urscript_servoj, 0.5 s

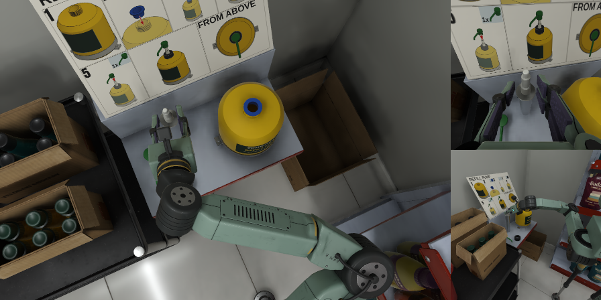R joints 85 98 -67 127 -119 79 66, 743 -187 210, 77 -28 -57, -34 -94 0, 41. Torso joints 574. Base. Camera 488 -169 1005, 17 -11 -98, -53 -85 0
servoj([1.4767, 1.7118, -1.1645, 2.2226, -2.0785, 1.3827, 1.1436])
rq_move(167)
set_torso([0.574])
set_base([0.000, 0.000, 0.0000])

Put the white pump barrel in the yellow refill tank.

servoj([1.4662, 1.7093, -1.1755, 2.2039, -2.0895, 1.3730, 1.1368])
rq_move(229)
set_base([0.000, 0.000, -0.0001])
